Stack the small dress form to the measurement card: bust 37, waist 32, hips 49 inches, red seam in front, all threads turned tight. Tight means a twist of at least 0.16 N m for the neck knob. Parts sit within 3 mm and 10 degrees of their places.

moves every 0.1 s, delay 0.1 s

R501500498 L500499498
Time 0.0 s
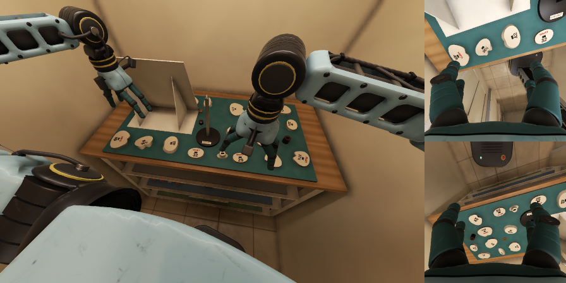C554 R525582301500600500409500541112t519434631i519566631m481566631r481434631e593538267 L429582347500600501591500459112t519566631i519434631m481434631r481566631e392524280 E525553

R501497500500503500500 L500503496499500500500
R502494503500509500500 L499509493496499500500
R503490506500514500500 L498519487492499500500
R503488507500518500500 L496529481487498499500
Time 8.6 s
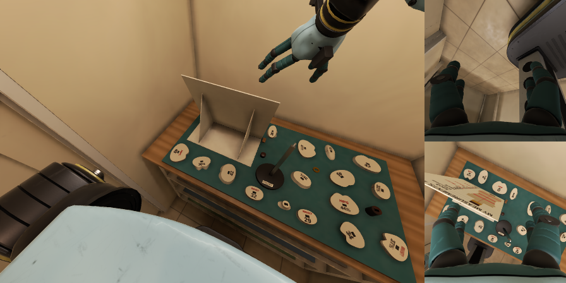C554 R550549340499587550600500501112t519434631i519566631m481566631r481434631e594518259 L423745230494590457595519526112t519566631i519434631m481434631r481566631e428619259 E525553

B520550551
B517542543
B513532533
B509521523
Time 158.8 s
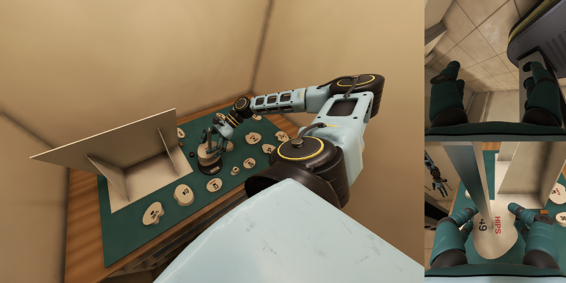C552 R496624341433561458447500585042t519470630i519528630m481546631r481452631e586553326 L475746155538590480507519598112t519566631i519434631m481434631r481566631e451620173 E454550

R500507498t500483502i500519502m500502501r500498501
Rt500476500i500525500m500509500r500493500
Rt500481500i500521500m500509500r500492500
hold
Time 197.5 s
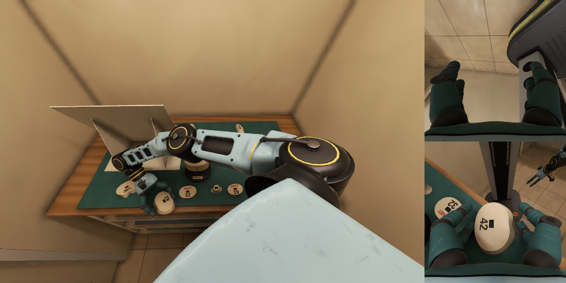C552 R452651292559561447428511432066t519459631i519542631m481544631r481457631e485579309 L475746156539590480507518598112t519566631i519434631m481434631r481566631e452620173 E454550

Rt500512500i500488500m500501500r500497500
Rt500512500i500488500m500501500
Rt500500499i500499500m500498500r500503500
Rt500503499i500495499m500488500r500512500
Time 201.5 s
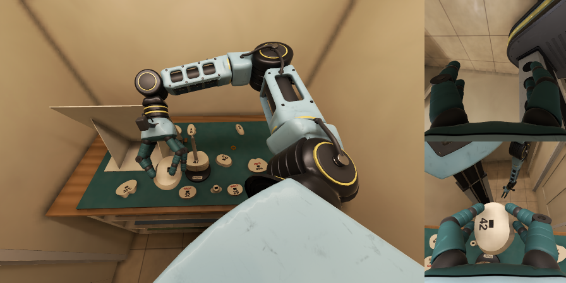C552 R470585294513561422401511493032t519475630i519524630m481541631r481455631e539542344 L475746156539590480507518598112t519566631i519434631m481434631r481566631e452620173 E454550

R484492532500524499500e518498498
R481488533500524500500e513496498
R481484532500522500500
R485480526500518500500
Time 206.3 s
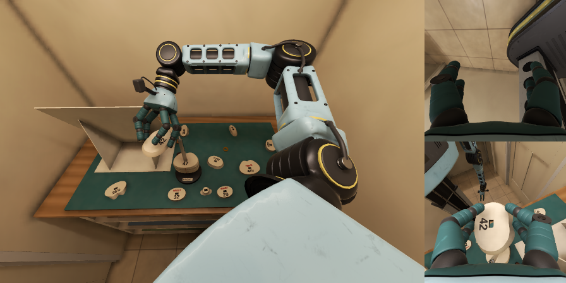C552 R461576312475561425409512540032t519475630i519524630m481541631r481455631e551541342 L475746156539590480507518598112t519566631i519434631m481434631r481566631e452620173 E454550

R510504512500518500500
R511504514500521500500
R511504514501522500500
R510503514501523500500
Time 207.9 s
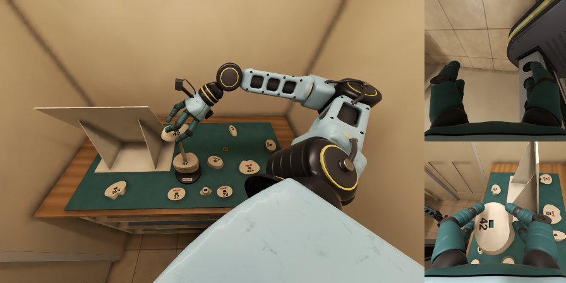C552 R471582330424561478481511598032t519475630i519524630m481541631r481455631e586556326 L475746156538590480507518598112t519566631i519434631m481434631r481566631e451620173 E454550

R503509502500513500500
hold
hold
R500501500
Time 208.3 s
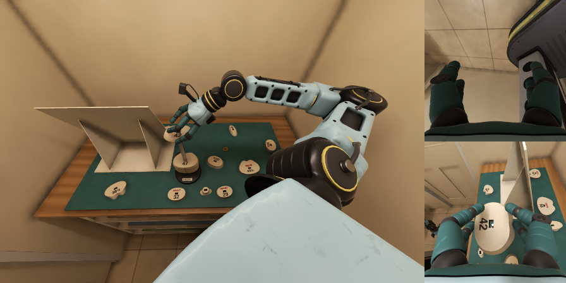C552 R471584331422561489495511599032t519475630i519524630m481541631r481455631e589558323 L475746156538590480507518598112t519566631i519434631m481434631r481566631e451620173 E454550

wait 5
R499499499
hold
hold
hold
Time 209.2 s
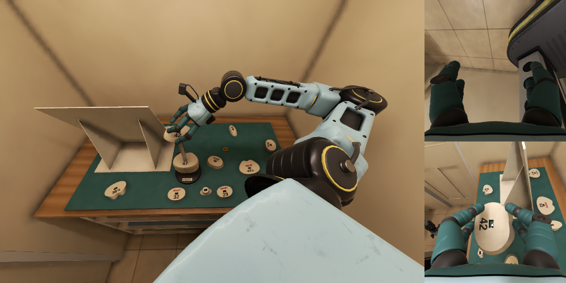C552 R471585331422561489495511599032t519475630i519524630m481541631r481455631e589558323 L475745156538590480507518598112t519566631i519434631m481434631r481566631e451620173 E454550

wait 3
R499500499500501500500
R499501498
R499502498
R500503498
R500503499
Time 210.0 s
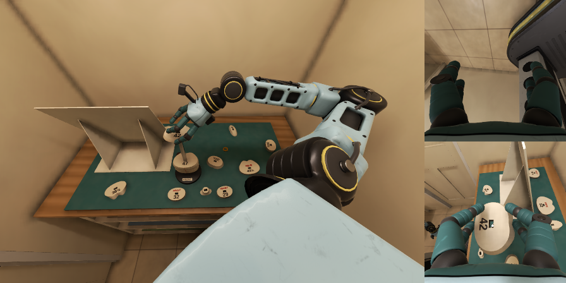C552 R471585331422561490496511599032t519475630i519524630m481541631r481455631e589558323 L475745156538590480507518598112t519566631i519434631m481434631r481566631e451620173 E454550

R500504499
R500506499
R500509499
R500510499
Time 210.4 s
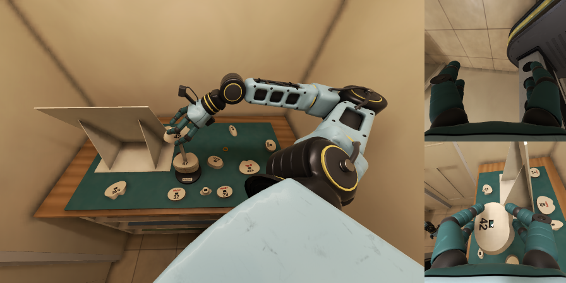C552 R471587331422561490496511599032t519475630i519524630m481541631r481455631e589558323 L475745156538590480507518598112t519566631i519434631m481434631r481566631e451620173 E454550

R500511499
R500512499
R500513499
R500517499
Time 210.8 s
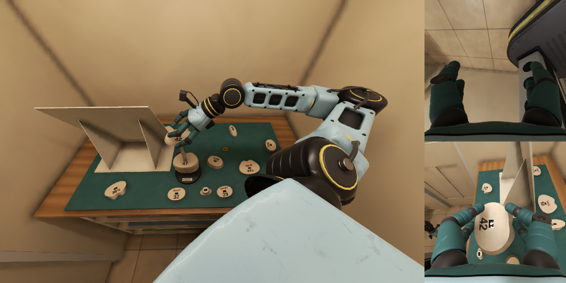C552 R471590331422561490496511599032t519475630i519524630m481541631r481455631e589559323 L475745156538590480507518598112t519566631i519434631m481434631r481566631e451620173 E454550

R500522499
R500532499
R501541499
R501550500
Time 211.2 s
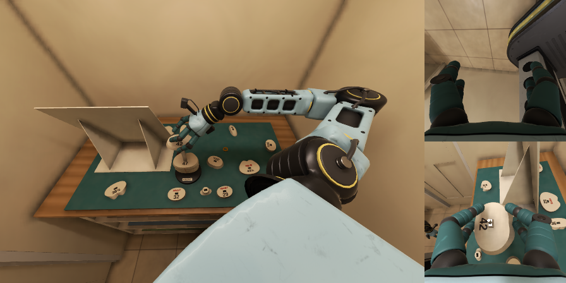C552 R471597331422561490496511599032t519475630i519524630m481541631r481455631e589558323 L475746156538590480507518598112t519566631i519434631m481434631r481566631e451620173 E454550

R501555499
R501554500
R501548499
R501537499
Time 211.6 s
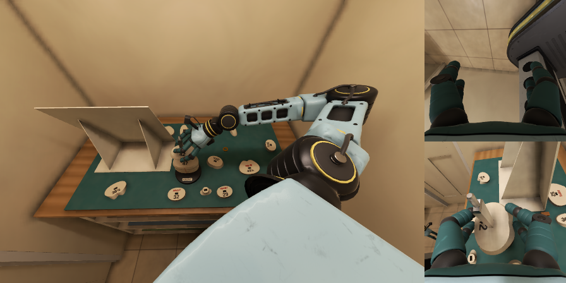C552 R471613331421561490496512599032t519475630i519524630m481541631r481455631e586558326 L475746156538590480507518598112t519566631i519434631m481434631r481566631e451620173 E454550

R501527499
R500515499t500493501i500507501m500493500r500508500
Rt500481502i500520502m500504501r500499501
Rt500474501i500527501m500511500r500493500
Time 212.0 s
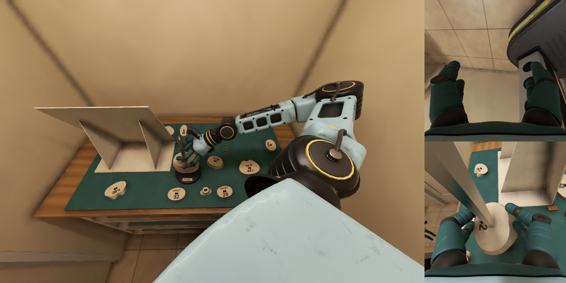C552 R471624331422561490496511599039t519471631i519527630m481541631r481455631e583558329 L475745156538590480507518598112t519566631i519434631m481434631r481566631e451620173 E454550

Rt500480500i500523500m500512500r500492500
Rt500489499
hold
Rm500501500
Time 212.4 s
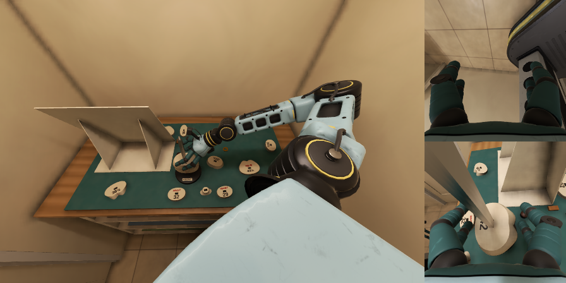C552 R471624331422561490496511599086t519448631i519551631m481552632r481448631e583558329 L475746156538590480507518598112t519566631i519434631m481434631r481566631e451620173 E454550

hold
R506494500
R516487500
R529478500t500505500i500494500m500491500r500505500
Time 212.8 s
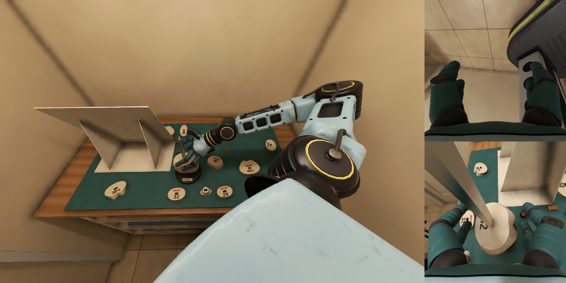C552 R472624331422561490496512599089t519447631i519553631m481553632r481447631e583558329 L475745156538590480507518598112t519566631i519434631m481434631r481566631e451620173 E454550

R541471500501498499500
R546471500501493498500t500505500m500497499r500505500
R545478500501485497500t500505500i500495500m500497499r500505500
R539486500501479496500t500502500m500498500r500503500
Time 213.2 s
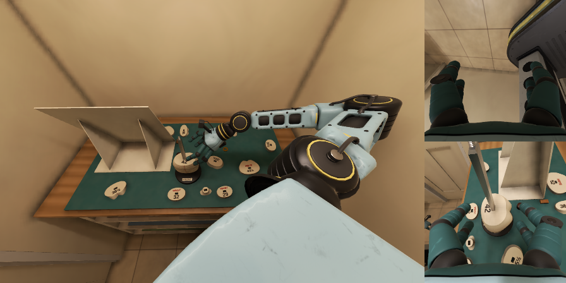C552 R484616332423563488493510599079t519452631i519547631m481547631r481452631e594559316 L475746156538590480507518598112t519566631i519434631m481434631r481566631e451620173 E454550

R531492501501475496500t500505500i500491500m500491500r500508500
R524495502501474496500t500502500i500497500m500497500r500503500
R520498502502474496500t500501500i500501500m500501500r500501500
R516499502502474496500t500499500
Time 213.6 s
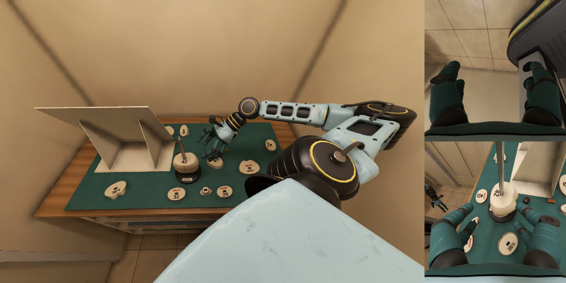C552 R495613332431566470469510594069t519457631i519542631m481541631r481457631e598561311 L475745156538590480507518598112t519566631i519434631m481434631r481566631e451620173 E454550

R514501502503474495500
R511502502503474495500r500499500
R509502502504474496500
R508503502504475496500
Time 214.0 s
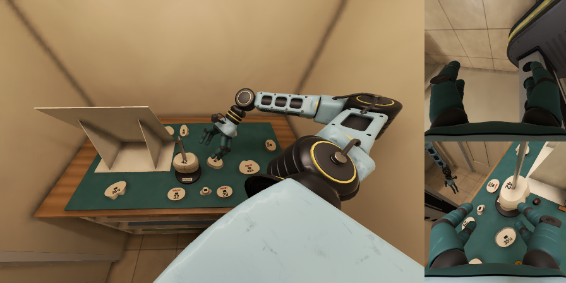C552 R500613332447571453440509580072t519456631i519544631m481544631r481456631e593559319 L475745156538590480507518598112t519566631i519434631m481434631r481566631e451620173 E454550

R507503502504475497500
R506504501504475497500
R505504501505475497500
R504505501505475497500
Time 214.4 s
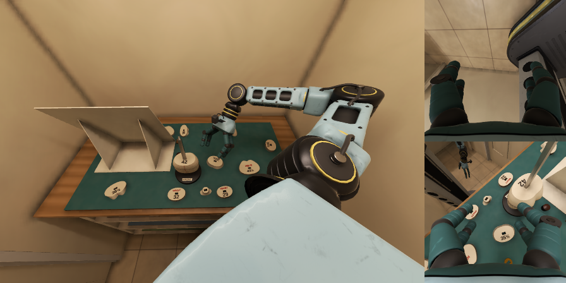C552 R503615333464575444421508561072t519456631i519544631m481544631r481456631e586557325 L475745156538590480507518598112t519566631i519434631m481434631r481566631e451620173 E454550

R504505501505475498500
R503505501505475498500
R503505501505475499500
R503506502506474499500
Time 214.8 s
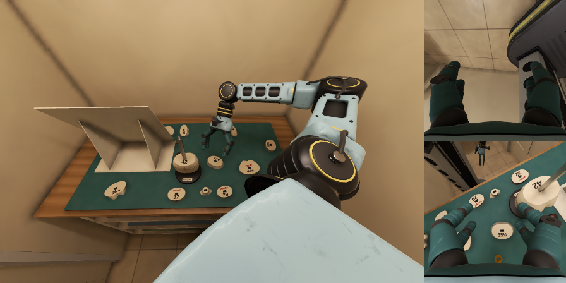C552 R504617333480578441409507540072t519456631i519544631m481544631r481456631e582556330 L475745156538590480507519598112t519566631i519434631m481434631r481566631e451620173 E454550

R503506502506475499500
R503507502506475500500
R502507501505475500500
R502507501505475500500e481494511
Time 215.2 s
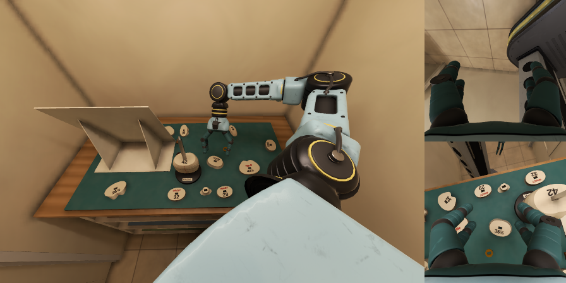C552 R506619334497582442401505513072t519456631i519544631m481544631r481456631e575554334 L475745155538590480507519598112t519566631i519434631m481434631r481566631e451620173 E454550

R502507501505475500500
R502507502505475501500
R502508502505475502500
R502508502505474502500
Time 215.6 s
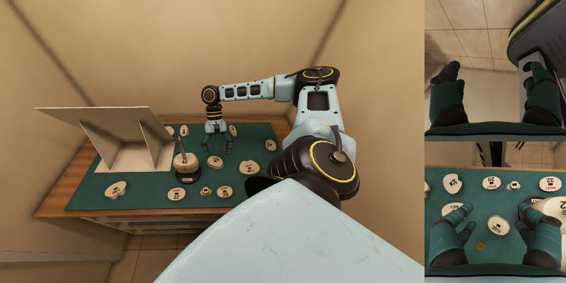C552 R507622335513585449402504482072t519456631i519544631m481544631r481456631e568553338 L475746155538590480507519598112t519566631i519434631m481434631r481566631e452620174 E454550

R502508502505475502500
R501509503505475503500
R501509503505475503500
R501510503505475503500
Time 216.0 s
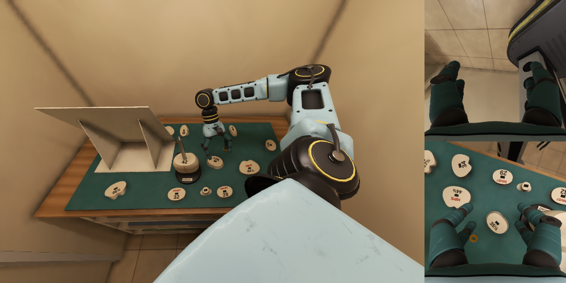C552 R507625337524588458410503456072t519456631i519544631m481544631r481456631e564553340 L475746155538590480507519598112t519566631i519434631m481434631r481566631e452620174 E454550

R502510503504475504500
R502511503504475504500e493498503
R502511503503475504500 Le498500498
R501512503503475504500
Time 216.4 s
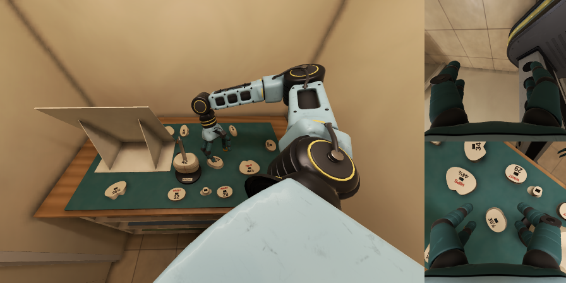C552 R508628338530590468424502435072t519456631i519544631m481544631r481456631e562553340 L475746156538590480507519598112t519566631i519434631m481434631r481566631e452620174 E454550

R501514503503475505500
R501515503503475505500
R501516503502476505500
R501515503502479504500
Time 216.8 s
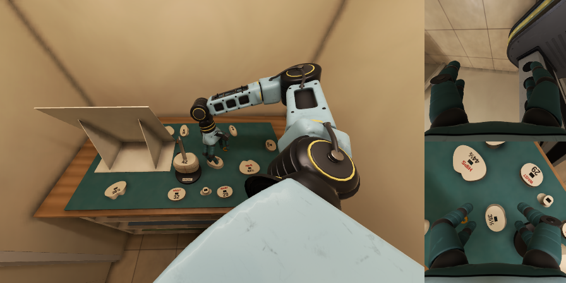C552 R508633340532592480445501417072t519456631i519544631m481544631r481456631e561553341 L475746156538590480507518598112t519566631i519434631m481434631r481566631e451620173 E454550

R501513501501483503500
R501510500501489502500
hold
R501502500501497501500
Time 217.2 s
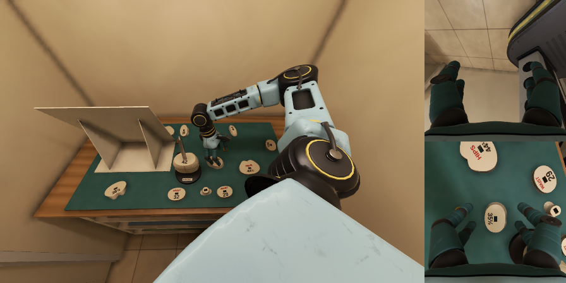C552 R509637341532594487461500408072t519456631i519544631m481544631r481456631e560554341 L475746156538590480507519598112t519566631i519434631m481434631r481566631e451620173 E454550

hold
hold
hold
R499508499500503500500
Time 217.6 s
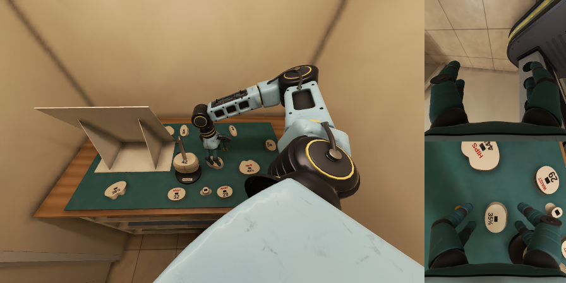C552 R509637341532594488463500407072t519456631i519544631m481544631r481456631e560554341 L475746156538590480507519598112t519566631i519434631m481434631r481566631e451620173 E454550

R499516499500504500500
R499525499500504500500e489504503
R499528499
R499527499
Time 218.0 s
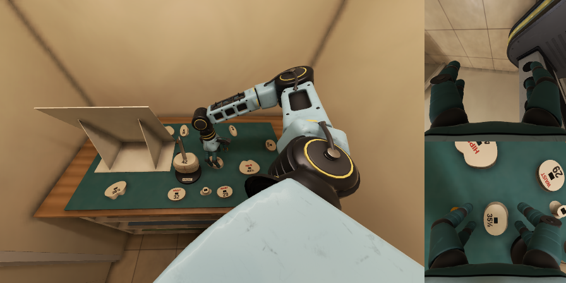C552 R508643341532594486459500409072t519456631i519544631m481544631r481456631e559555342 L475746156538590480507518598112t519566631i519434631m481434631r481566631e451620173 E454550

R500522499t500506500i500494500m500494500r500506500
R500514499t500512500i500488500m500488500r500512500
R501508499t500512500i500488500m500488500r500512500
Rt500512500i500488500m500488500r500512500
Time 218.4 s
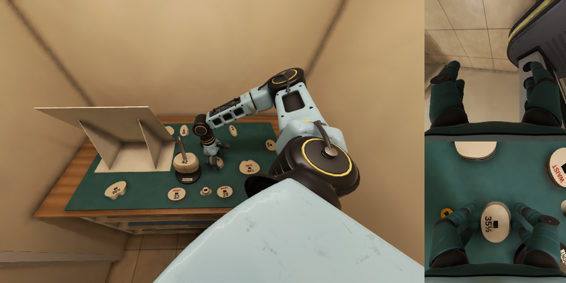C552 R508650341532594486459500409057t519464631i519537631m481537631r481463631e555557343 L475746155538590480507519598112t519566631i519434631m481434631r481566631e452620173 E454550

Rt500512500i500488500m500488500
Rt500512500i500488500m500501500r500499500
Rt500511500i500488500
Rt500500499i500498499m500495499r500506499
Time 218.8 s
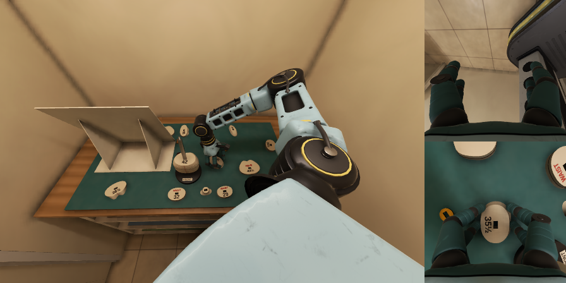C552 R508650341531594486459500409029t519478631i519524631m481535632r481465632e555557343 L475746156538590480507518598112t519566631i519434631m481434631r481566631e452620174 E454550

Rt500500498i500497498m500489498r500511498
hold
Rm500489499
Rr500510499
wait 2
R499500501500504500500m500490498
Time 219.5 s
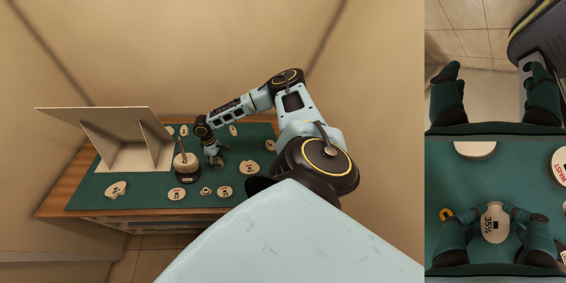C552 R508650341531594486459500409023t519480629i519519629m481534631r481466631e555557343 L475746156538590480507518598112t519566631i519434631m481434631r481566631e452620173 E454550

R498500503500508500500
R496500506500512500500
R495500507500515500500
R495500508500517500500
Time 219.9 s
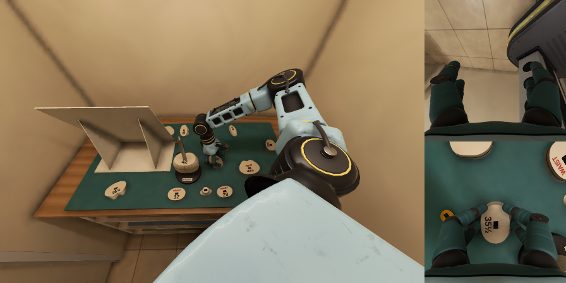C552 R507650342530594483451500413023t519480629i519519629m481534631r481466631e555558343 L475746156538590480507518598112t519566631i519434631m481434631r481566631e452620173 E454550

R495499508500517500500
R496499508500518500500
R496499508500518500500
R496500508500518500500
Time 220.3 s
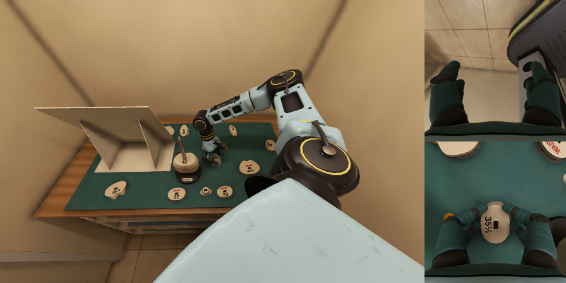C552 R505650345526594477433500425023t519480629i519519629m481534631r481466631e554558343 L475746156538590480507518598112t519566631i519434631m481434631r481566631e452620173 E454550

R496500507500518500500
R496500508501518500500
R496500507501518500500e499498500
R496500508500518500500
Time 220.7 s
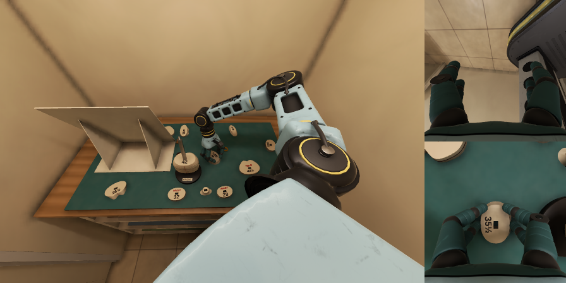C552 R504650347521594473421500438023t519480629i519519629m481534631r481466631e554559343 L475746156538590480507518598112t519566631i519434631m481434631r481566631e452620173 E454550

R495500508500518500500
R495500508500518500500m500490499
R496500508500518500500
R496500508500518500500
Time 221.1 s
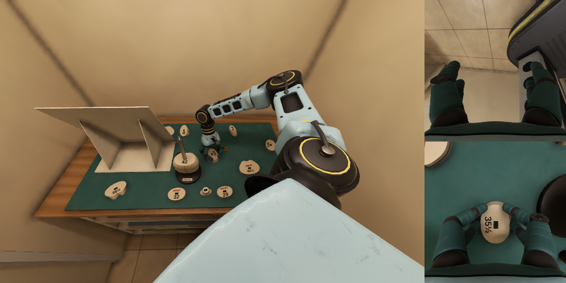C552 R502650350516594469411500455023t519480629i519519629m481534631r481466631e554559343 L475746156538590480507518598112t519566631i519434631m481434631r481566631e452620174 E454550

R496500508500518500500
R496500508501518500500
R496500508501518500500
R496500508500518500500
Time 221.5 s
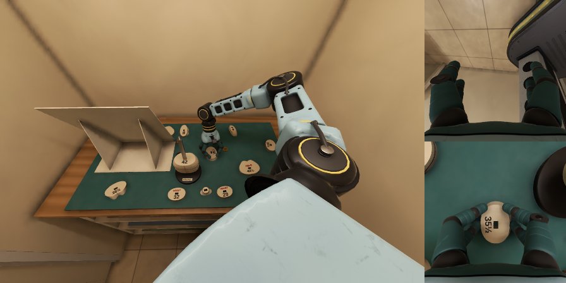C552 R501650353508594467403500477023t519480629i519519629m481534631r481466631e555559343 L475746156538590480507518598112t519566631i519434631m481434631r481566631e452620174 E454550

R496500508500517500500
R496500509500518500500
R496500509500518500500
R496500509500518500500
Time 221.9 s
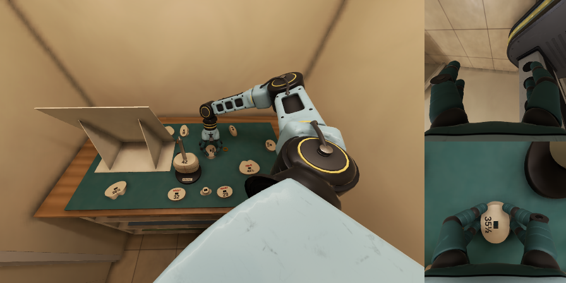C552 R499650355502594465400500496023t519480629i519519629m481534631r481466631e555560342 L475746156538590480507518598112t519566631i519434631m481434631r481566631e452620174 E454550

R496500509500518500500
R496500509500518500500e501498500
R496500509500518500500
R496500510500518500500
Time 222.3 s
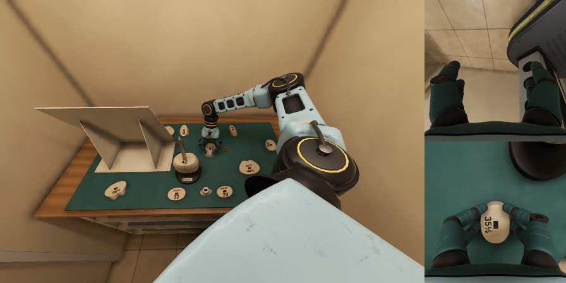C552 R497650359495594466401500516023t519480629i519519629m481534631r481466631e556560342 L475746156538590480507518598112t519566631i519434631m481434631r481566631e452620174 E454550

R496500510500518500500
R496500511501518500500
R496500511501518500500
R496500511500518500500
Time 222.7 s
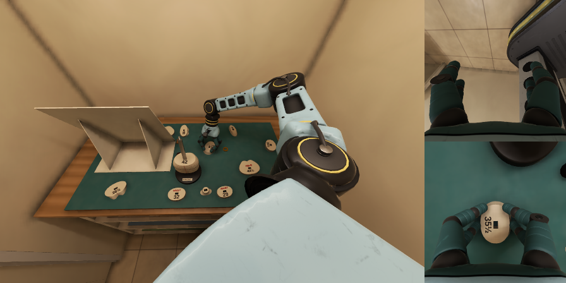C552 R496650362488594468407500536023t519480629i519519629m481534631r481466631e556560342 L475746156538590480507518598112t519566631i519434631m481434631r481566631e452620174 E454550

R496500510500518500500
R496500511500518500500
R496500511500518500500
R496500511500518500500
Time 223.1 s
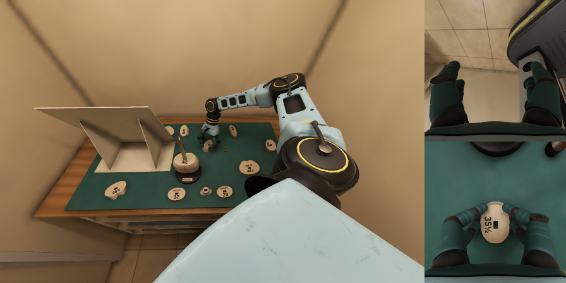C552 R494650366482594471416500554023t519480629i519519629m481533631r481466631e557560342 L475746156538590480507518598112t519566631i519434631m481434631r481566631e452620174 E454550

R496500511500517500500
R497500512500517500500
R497500513500518500500
R497500513500518500500e499497501
